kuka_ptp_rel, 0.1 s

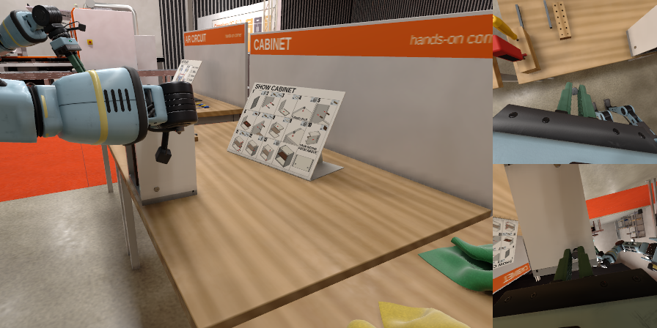R joints 91 49 -67 63 145 -78 91, 589 -254 981, 0 94 -34, -100 0 0, 13. L joints 85 76 -39 116 88 -89 11, 475 386 1068, 38 -17 -91, -42 -91 -1, 12. Torso joints 428. Base. Camera 433 -996 1139, 45 83 -33, 88 -47 1

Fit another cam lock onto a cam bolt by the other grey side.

R: PTP_REL {A1 0.12, A2 -0.12, A3 -0.13, A4 0.48, A5 -0.29, A6 0.47, A7 0.51}
R: GRIP(0.0)
L: GRIP(0.0)
